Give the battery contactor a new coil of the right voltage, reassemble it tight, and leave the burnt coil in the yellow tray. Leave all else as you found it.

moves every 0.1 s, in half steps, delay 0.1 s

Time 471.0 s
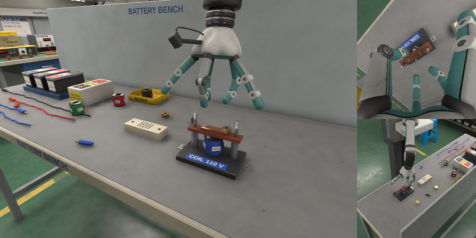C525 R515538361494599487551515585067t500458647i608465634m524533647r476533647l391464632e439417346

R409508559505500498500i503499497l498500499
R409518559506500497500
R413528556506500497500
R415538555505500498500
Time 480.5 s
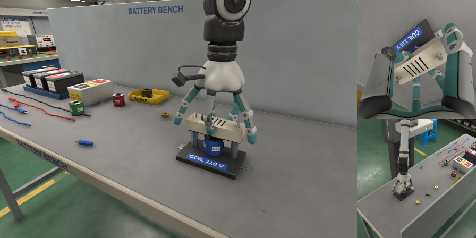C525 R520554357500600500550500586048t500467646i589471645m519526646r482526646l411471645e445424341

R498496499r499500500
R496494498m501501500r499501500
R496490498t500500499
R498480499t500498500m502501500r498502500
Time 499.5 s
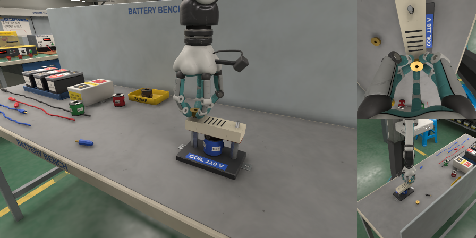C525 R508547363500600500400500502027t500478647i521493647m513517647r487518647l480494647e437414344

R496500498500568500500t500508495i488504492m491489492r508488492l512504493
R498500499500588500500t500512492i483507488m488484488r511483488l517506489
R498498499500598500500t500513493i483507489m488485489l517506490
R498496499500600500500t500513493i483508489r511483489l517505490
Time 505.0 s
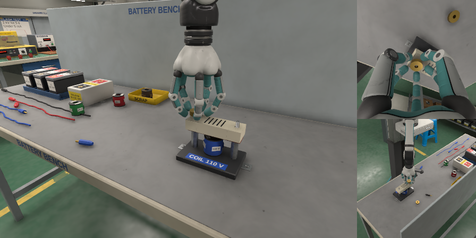C525 R508547363500600500567500426041t500472646i527491646m516523646r483523647l473492647e437414344

R498498499500398500500
R498498499500396500500
R498498499500396500500
R498498499500398500500
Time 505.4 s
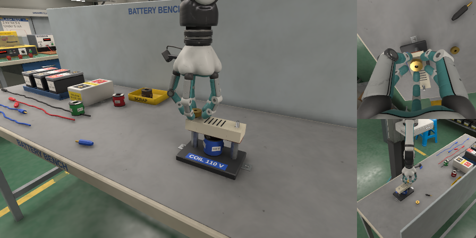C525 R508547363500600500600500496041t500472646i527491646m516523647r483523647l473492647e437414344

R498498499500398500500
R498498499500398500500
R498498499500396500500
R498498499500396500500
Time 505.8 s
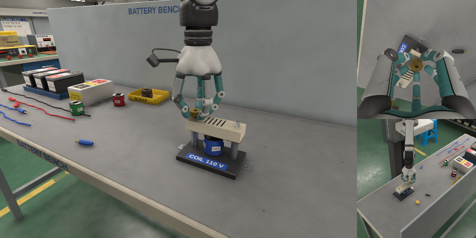C525 R508547363500600500574500568041t500472646i527491646m516523647r483523647l473492647e437414344

R498498499500398500500
R498498499500398500500
R498498499500398500500
R496498498500398500500
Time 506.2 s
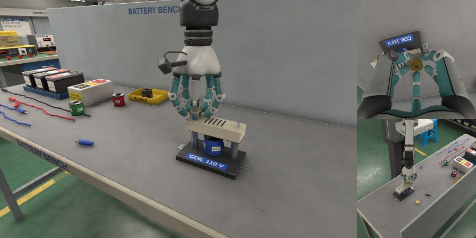C525 R508547363500600500504500600041t500472646i527491646m516523647r483523647l473492647e437414344

R496498498500396500500
R498496499500396500500
R498496499500398500500
R498498499500398500500
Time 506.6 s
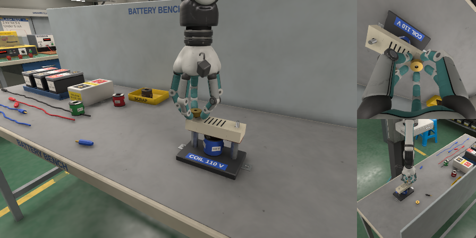C525 R508547363500600500432500573041t500472646i527491646m516523647r483523647l473492647e437414344

R498498499500398500500
R497498501502404501500
R497498501503440499500
R498498499501480498500
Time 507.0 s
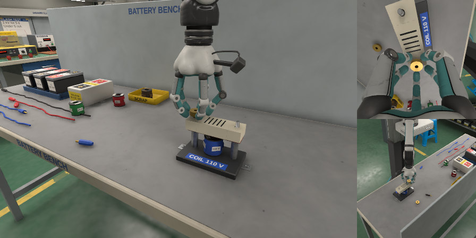C525 R508547363499600500400499506041t500472646i527491646m516523647r483523647l473492647e437414344

hold
hold
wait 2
R496500498
hold
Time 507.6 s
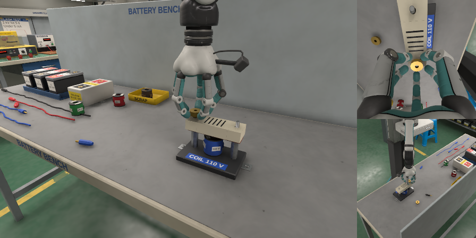C525 R508547363500600500400500497041t500472646i527491646m516523647r483523647l473492647e437414343

hold
hold
Rt500503500i497501500m498496500r502497500l504501500
R498498499500502500500t500506500i494502500m497495500r503495500l507502500
R498498499500504500500t500509500i491503500m497495500r503495500l505501500
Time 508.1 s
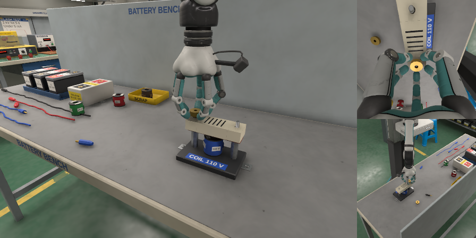C525 R508547363500600500400500497037t500473646i526492647m516521647r484522647l475492647e437414343

R498498499500508500500t500504501i495502500m496495500r504495500l505502500
R498498499500522500500t500504501i495502500m497496500r504495500l505502500
R498498499500540500500t500502499i496501498m497496498r503496498l505502498
R498498499500568500500t500507495i490503494m493491493r506492494l510503494
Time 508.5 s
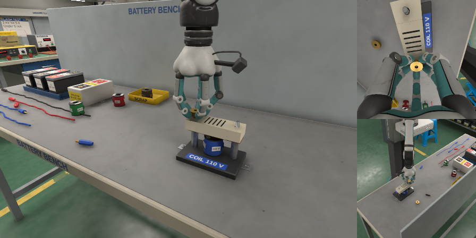C525 R508547363500600500401500510026t500479648i520494647m513517648r488517648l480494647e437414343

R498500499500590500500t500508495i489504493m491490492r506490493l512503493
R498498499500598500500t500509495i488504493m491490492r506490493l512503493
R498496499500600500500t500511494i485505491m489487490r509487491l515504491
R498496499500600500500t500513492i482506489m487484488r511485489l518506489
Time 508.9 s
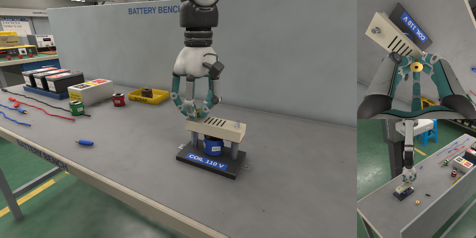C525 R508548363500600500429500570024t500480646i518494646m513516646r489516646l481494646e437414343

R498496499500600500500t500513493
R498496499500600500500r510485490
R498496499500600500500
R498496499500600500500
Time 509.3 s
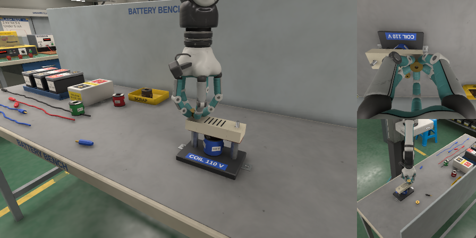C525 R508548363500600500497500600023t500480645i518494645m512516646r489516646l482494645e437414344

R498496499498600499500
R498496499498600499500
R498496499500600500500
R498496499500600500500
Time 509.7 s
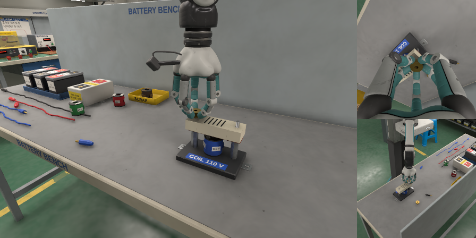C525 R508548363500600499567500574023t500480645i518494645m512516646r489516646l481494646e437414344

R498496499500602500500
R498496499501602498500
R498496499501602498500
R498496499500604500500
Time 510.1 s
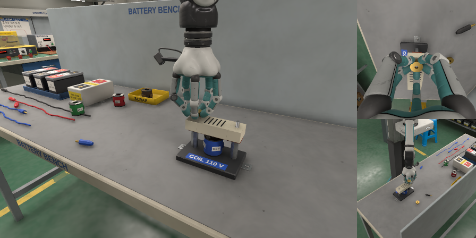C525 R508548363500600500600500506023t500480645i518494645m512516646r489516646l482494646e437414344

R498496499500606500500
R498496499500606500500
R498496499500606500500
R498496499500606500500
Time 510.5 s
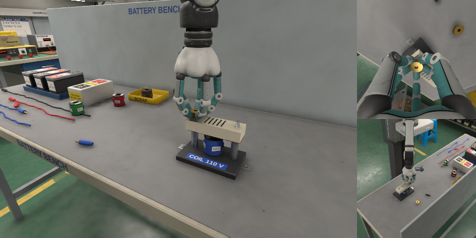C525 R508548363500600499574500432023t500480645i518494645m512516646r489516646l481494646e437415344

R498496499500604500500
R498496499500604500500
R498496499500606500500
R498496499500606500500
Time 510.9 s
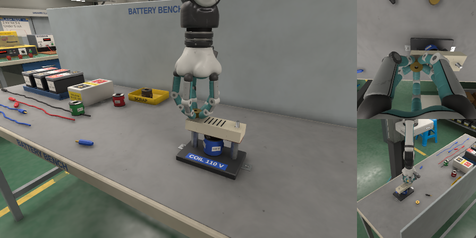C525 R508548363499600500503500400023t500480645i518494645m512516646r489516646l481494646e437415344

R498496499500606500500
R498496499498606499500
R498496499498604499500
R498496499501588498500
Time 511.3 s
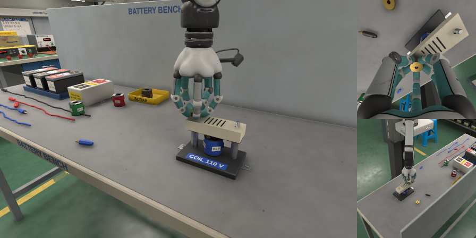C525 R508548363499600500430499429023t500480645i518494645m512516646r489516646l481494646e437415344

R498496499501548498500i482504490m487485489
R498496499500514500500t500512494i484504491m488486490r508487492l516505491
Rt500509495i488502494m490490493r506490494l512504494
hold
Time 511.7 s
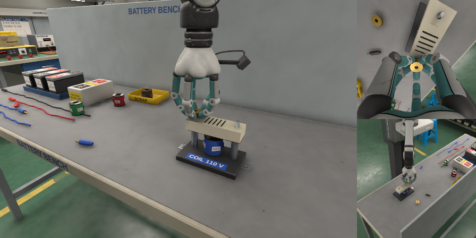C525 R508548363500600500411500454023t500480645i518494645m512516646r489516646l481494646e437415344

hold
R498496499500498500500t500508496i490502495m492491494r505491495l510504494
R498496499500496500500t500503499i496501498m497496498r502496498l504502498
R498496499500496500500t500499500i501500500m501500500r501500500l501500500
R498496499500490500500r500501500l499500500
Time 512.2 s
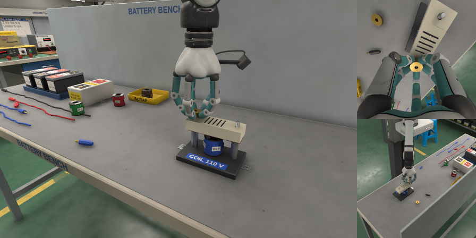C525 R508548363499600500412500452025t500480646i519494646m512517646r488516646l480493646e437415344

R498498499500464500500m500501500
R498498499500434500500t500499499i500499499m500500499r500501499
R496498498500414500500t500497500i502499500m501502500r499502500l498500500
R498498499501402498500t500494501i506497500m503504500r497505500l494499500
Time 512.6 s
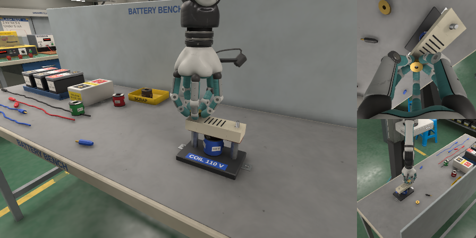C525 R508548363499600500434499425028t500478645i521494646m513518646r486518646l479493646e437415344

R498498499501398498500i506497500m503505500r497505500
R496498500500398500500t500496501i505498501
R497498501500398500500
R498498499500398500500
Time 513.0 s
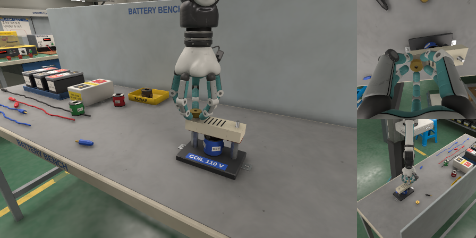C525 R508548363500600500506500400039t500473646i526491646m516522646r484523646l473492646e437414344

R498498499500398500500t500499500
R498498499500396500500
R498498499500396500500
R498498499500398500500
